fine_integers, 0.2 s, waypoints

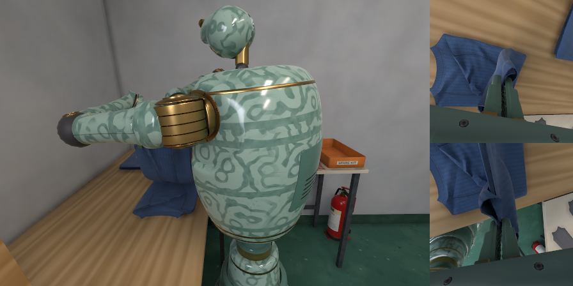R 378 -44 1079, 17 -22 -96, 58 -76 28, 5. L 541 71 1077, 25 -15 -96, 59 -76 27, 3. Base. Camera -280 525 1357, 61 -73 -31, -77 -63 -4
37815,-4404,107928,27218,9222,1349,467,54098,7079,107722,27379,9571,2778,344,0,0,0

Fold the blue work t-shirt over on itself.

37761,-4356,107766,27213,9221,1349,647,54049,7135,107555,27365,9570,2785,0,-14,16,-1
